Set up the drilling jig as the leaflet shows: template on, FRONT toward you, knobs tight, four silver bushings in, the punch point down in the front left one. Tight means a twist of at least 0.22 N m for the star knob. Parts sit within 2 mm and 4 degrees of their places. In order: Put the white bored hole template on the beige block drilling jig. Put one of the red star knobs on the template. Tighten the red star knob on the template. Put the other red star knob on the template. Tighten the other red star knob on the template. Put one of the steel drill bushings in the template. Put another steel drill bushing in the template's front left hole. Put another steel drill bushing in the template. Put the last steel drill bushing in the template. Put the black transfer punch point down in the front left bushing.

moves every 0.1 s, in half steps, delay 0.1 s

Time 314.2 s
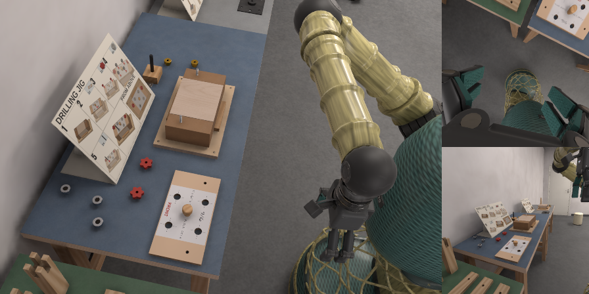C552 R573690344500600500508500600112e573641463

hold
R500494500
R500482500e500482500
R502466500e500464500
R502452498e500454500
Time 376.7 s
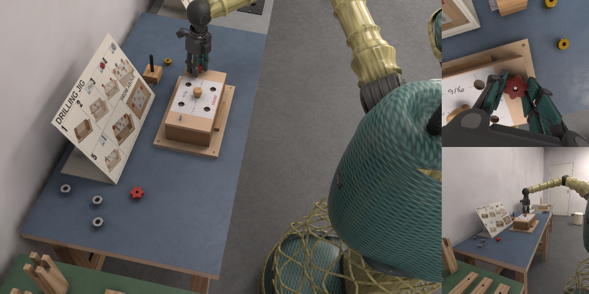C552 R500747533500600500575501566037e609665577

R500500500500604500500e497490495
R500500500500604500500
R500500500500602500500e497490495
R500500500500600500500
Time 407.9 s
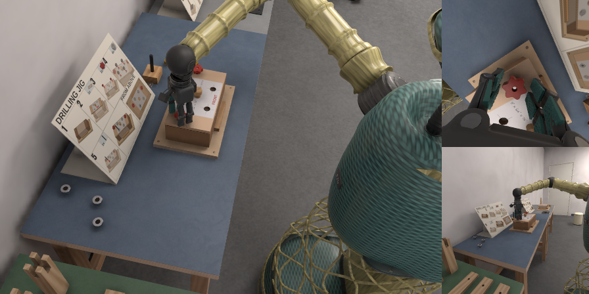C552 R487746474499600500442499582054e568668560

R500498498500400498500
R500500500500400500500e501512504
R500498498500400500500
R502500498500398500500e501512504
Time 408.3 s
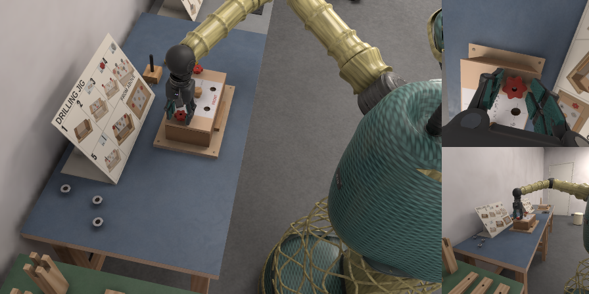C552 R487746473499600500402499520054e568670560

R500500498500398500500
R500500500500400500500e498514502
R500498500502400500500
R502500500502400500500e500510502
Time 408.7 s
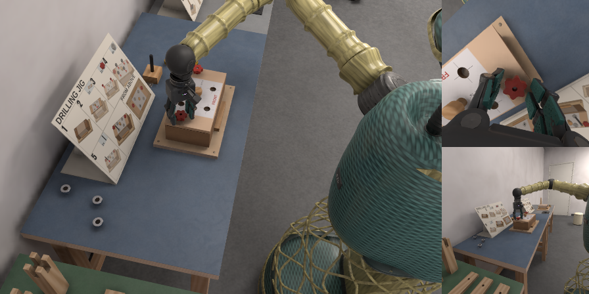C552 R487746473500600499415499447054e568672561

R500498498500400500500
R500500498500400498500e498512502
R500500500500400498500
R500500500500414500500e500510502
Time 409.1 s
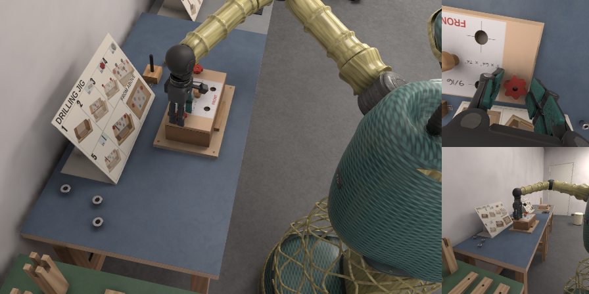C552 R488746473500600500475500403054e568674561

R500498498500454500500
hold
hold
R500500500500500500460
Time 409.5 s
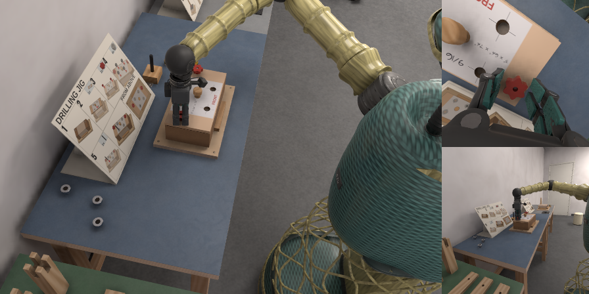C552 R488746473500600500505500400054e568675561

R500500500500500500460
R500498498500500500460
R500500500500500500490
R500500500500502500490
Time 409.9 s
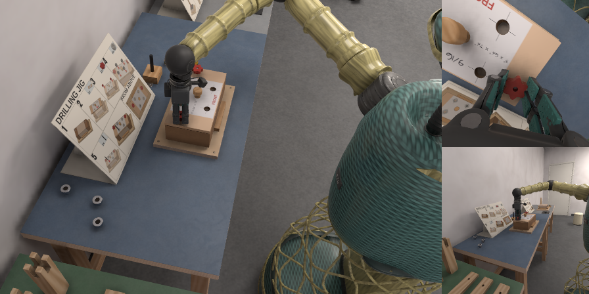C552 R488746474500600500505500400038e568675561

R500500500500534500490
R500500498500574500500e502494500
R500500498500596500500
R500500498500602500500e502494500
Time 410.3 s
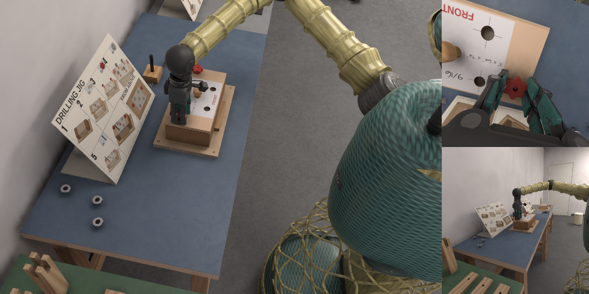C552 R488746473500600500469500405037e568674561

R500500500500600500500
R500500500500600500500e502494500
R500500500500602500500
R500500500500602500500e500492498
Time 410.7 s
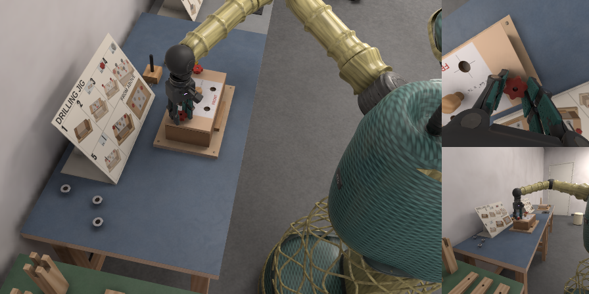C552 R488746473500600499412500452037e568673561

R500500498500600500500
R500500498500600500500e500492498
R500500500500600500500
R500500500500600500500e502492498
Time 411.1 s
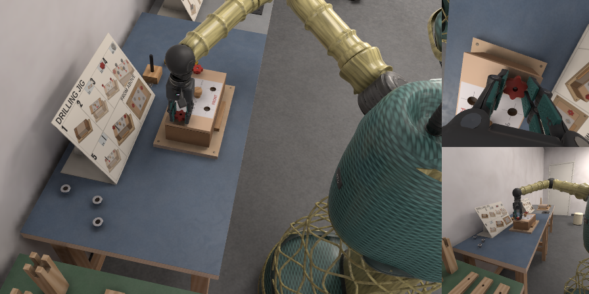C552 R488746473500600499403500526037e568670560

R500500500500600500500
R500500500500602500500e500492498
R500500500500600500500
R500500500500600500500e502488498
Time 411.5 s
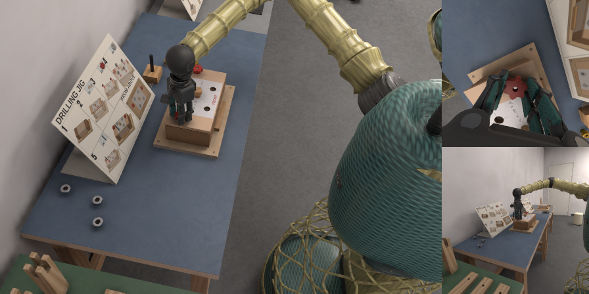C552 R488746473500600499448501585037e568668560

R500500500500602500500
R500500500500600500500e499492496
R500500500500600500500
R500500500500600500500e501488496
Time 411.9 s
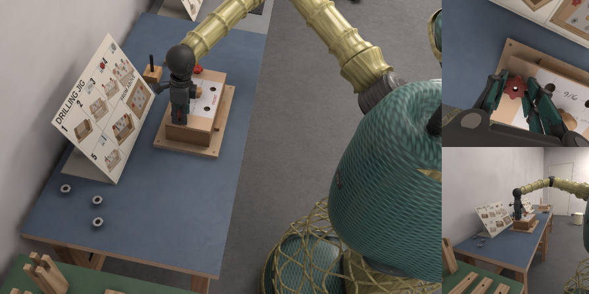C552 R488746473500600499520501598037e569666559

R500500500500600500500
R500500500500602500500e501488496
R500500500500602500500
R500500500500600500500e501488496
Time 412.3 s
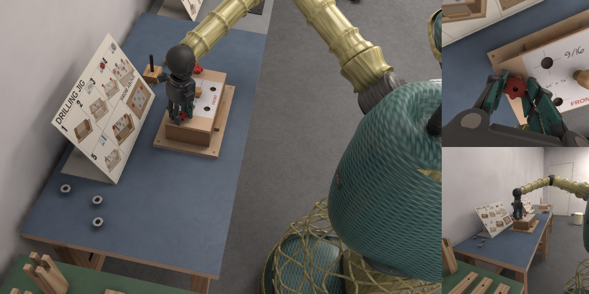C552 R488746473500600500582501557037e569662558

R500500500500600500500
R500500500500602500500e501486496
R500500500500604500500
R500500500500588500500e501486496
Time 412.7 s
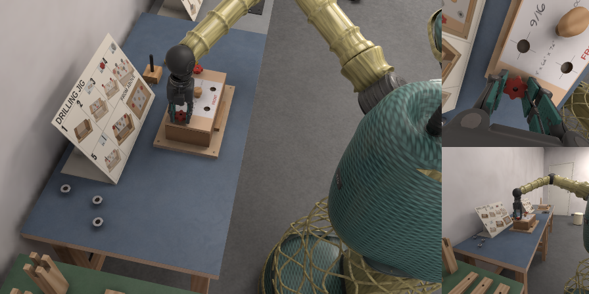C552 R488746473500600500599500484037e569659557

R500500500500548500500
R500500500500514500500
hold
hold
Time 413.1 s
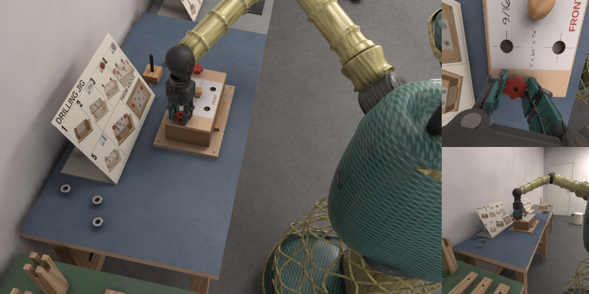C552 R488746473500600500589500454037e568657556

R500500500500500500516
hold
hold
hold
R500498498500482500500
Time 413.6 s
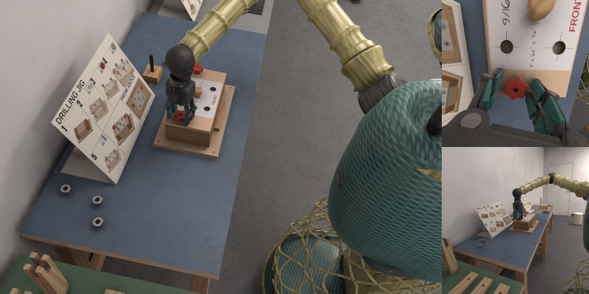C552 R488746474500600500589500454054e569657556

R500498498500442500500e501510504
R500498498500410500500
R500500500500400500500e500518508
R500500500500398500500
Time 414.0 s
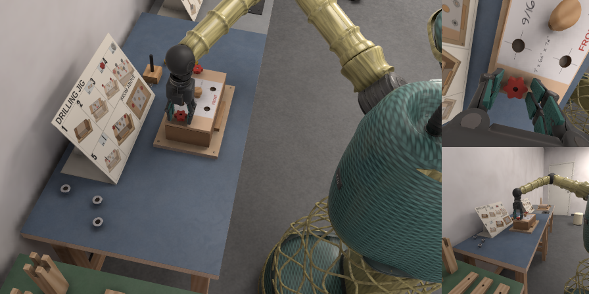C552 R488746474500600500600500491054e569659557

R500502500500398500500e500520508
R500500498502400502500
R500500498500400500500e501516506
R500498498500400500500
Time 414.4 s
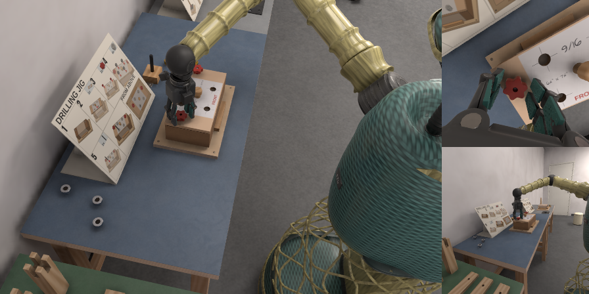C552 R487746474499600500578501562054e569662558

R500500500500400500500e501516506
R500498500502400500500
R500500498502400500500e497516503
R499500496500400500500
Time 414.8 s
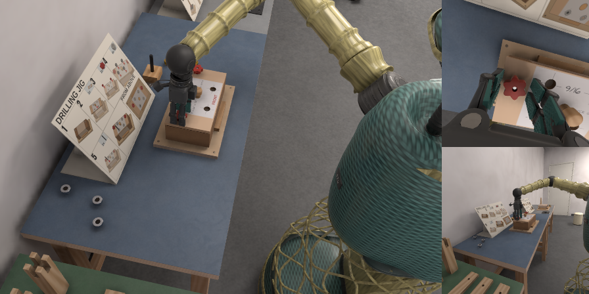C552 R487746474499600499514501599054e569665559

R500500498500400500500e498514502
R500500500500398500500
R500500500500400500500e499514504
R500498500502400500500
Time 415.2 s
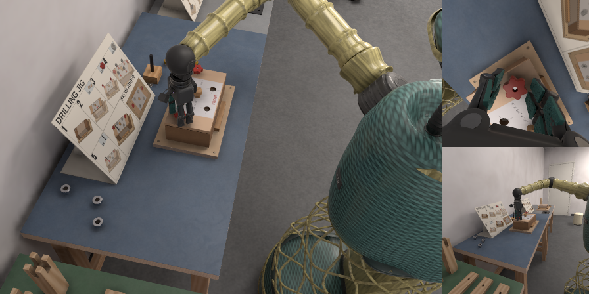C552 R487746473500600499442501581054e568668560

R500500498502400500500e499514504
R500500498500400500500
R502500500500398500500e501514504
R500498500500400500500
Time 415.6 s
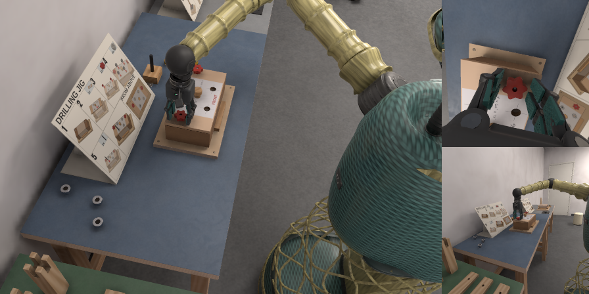C552 R487746473500600499402500519054e568671560

R500500498500400500500e500508502
R500500498500400500500e501512504
R502500498500400500500
R500500498502400500500e498510502
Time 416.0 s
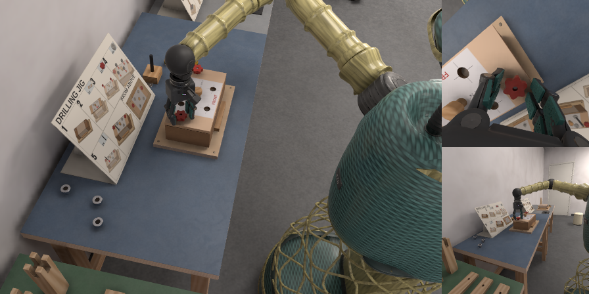C552 R487746474500600499415500447054e568673561

R500498498502398500500
R500500500500398500500e500510502
R500500500500402500500
R500500500500434500500
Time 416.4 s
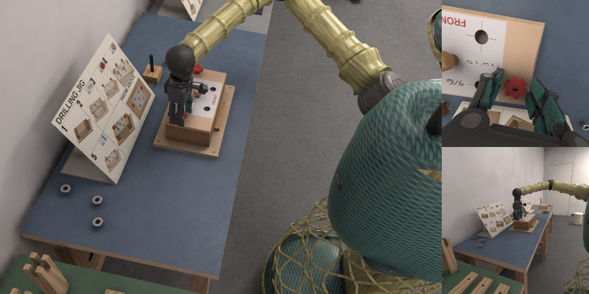C552 R487746474500600500476500403054e568675561

R500498498500474500500
hold
hold
hold
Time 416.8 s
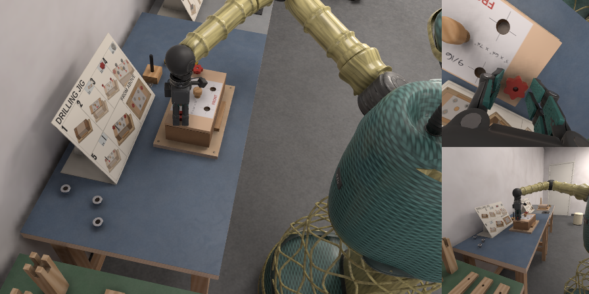C552 R488746474500600500505500400054e568675561

hold
R500500498500500500460
R500498498500500500460
R500498498500500500460
R500500500500500500461
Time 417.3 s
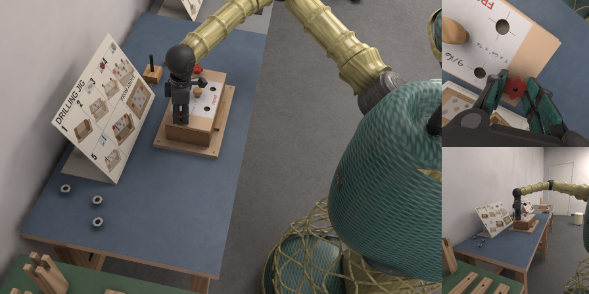C552 R488746474500600500505500400038e568675561

Re502506502
hold
R500500500500516500500
R500500500500554500500e500498500
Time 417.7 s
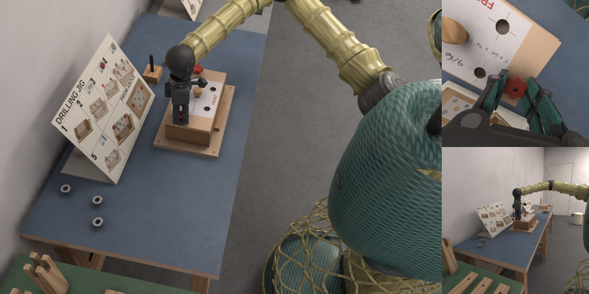C552 R488746474500600500504500400038e568675561

R500500500500588500500
R500500500500600500500e500492498
R500500500500602500500
R500500500500600500500e500494498
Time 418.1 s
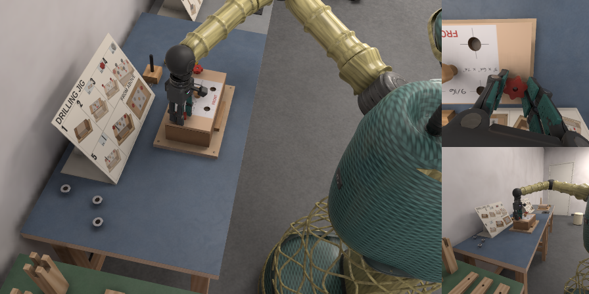C552 R488746473500600499444500417038e568674561

R500500500500600500500
R500500500500600500500e500492498
R500500500500600500500
R500500500500602500500e500492498
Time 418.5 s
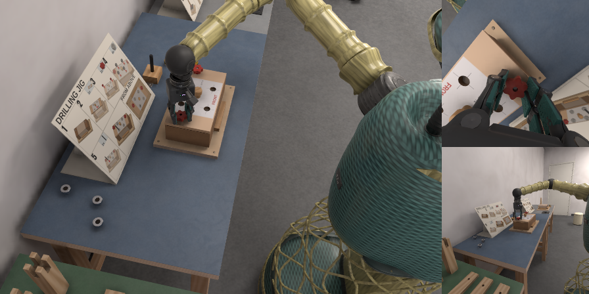C552 R488746473500600499402500479038e568672561

R500500500500602500500
R500500500500600500500e500492498
R500500500500600500500
R500500500500600500500e500492498
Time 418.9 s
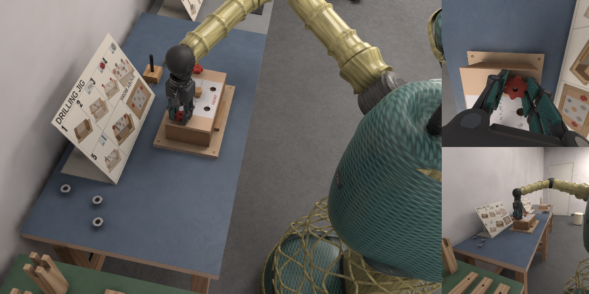C552 R487746473500600499414500552038e568670560

R500500500500600500500
R500500500500602500500e502490498
R500500500500602500500
R500500500500600500500e502490498
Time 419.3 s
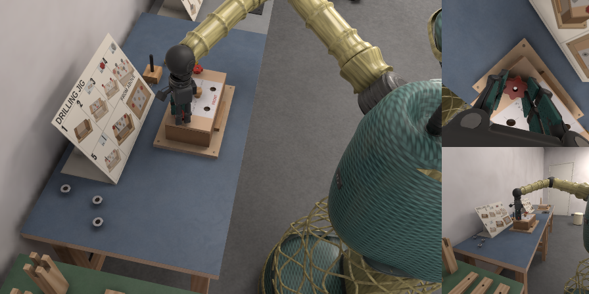C552 R487746473500600499474501597038e568667560

R500500500500600500500
R500500500500602500500e501488496
R500500500500602500500
R500500500500602500500e501488496
